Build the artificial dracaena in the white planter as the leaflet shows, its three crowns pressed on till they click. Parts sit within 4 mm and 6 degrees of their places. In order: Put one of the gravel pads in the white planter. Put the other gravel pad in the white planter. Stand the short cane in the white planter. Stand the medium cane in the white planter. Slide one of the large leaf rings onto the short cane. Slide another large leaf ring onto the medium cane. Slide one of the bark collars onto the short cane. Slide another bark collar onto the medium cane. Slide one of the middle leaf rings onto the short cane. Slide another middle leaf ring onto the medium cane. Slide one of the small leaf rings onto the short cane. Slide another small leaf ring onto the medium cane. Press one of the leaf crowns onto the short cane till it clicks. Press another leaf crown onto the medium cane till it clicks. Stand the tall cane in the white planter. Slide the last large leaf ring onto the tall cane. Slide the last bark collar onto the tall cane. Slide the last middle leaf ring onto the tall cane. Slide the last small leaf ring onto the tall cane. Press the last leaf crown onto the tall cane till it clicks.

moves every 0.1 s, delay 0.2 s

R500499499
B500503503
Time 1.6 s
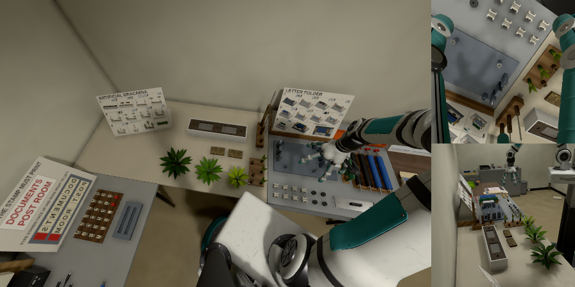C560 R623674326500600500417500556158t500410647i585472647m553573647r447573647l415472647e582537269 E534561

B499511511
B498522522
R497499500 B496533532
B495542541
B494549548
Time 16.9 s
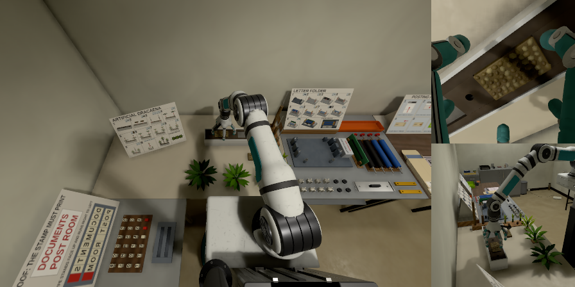C557 R518730426500600501500499600122t500432647i570477647m540556647r460556647l430477647e533600350 E500557

R546501470l503501500
R546503470
R546504471
R545506471
R545508471
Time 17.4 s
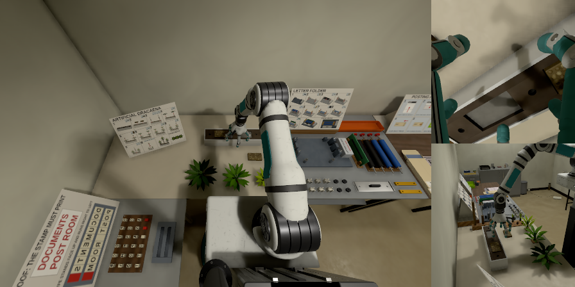C557 R541730411499600501500499600122t500431647i567479647m540556647r460556647l434479647e545586348 E500557

R545510471
R542513472
R536517476
R526520483
R514520491
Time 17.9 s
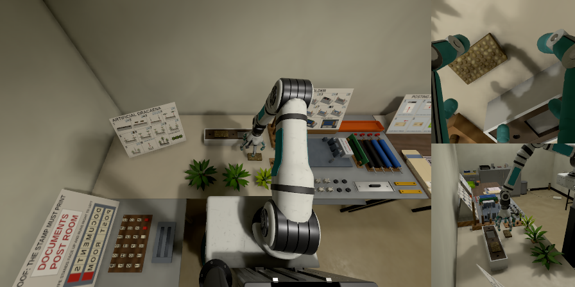C557 R566736395499600501500499600122t500431647i566479647m540556647r460556647l434479647e561584346 E500557

R505516497
R501508499
hold
R500499499
hold
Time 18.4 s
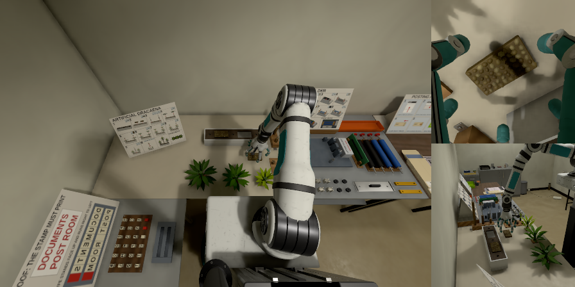C557 R572744392500600500500500600122t500431647i566479647m540556647r459556647l434479647e564589348 E500557

R500503499
R501511499500501500500
R501518499500502499500
R501518499
R500515499
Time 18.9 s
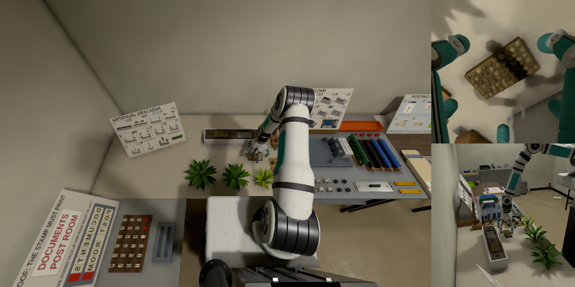C557 R572747392500600500501500600122t500431647i566479647m540556647r459556647l434479647e564591349 E500557

R501513499
R501512498t500501500i498500500m499498500r501498500l502501500
R501509499t500505500i495501500m497496500r503495500l505502500
R500506499t500508500i492502500m495493500r505493500l508503500
Rt500510500i490503500m494491500r506492500l510503500
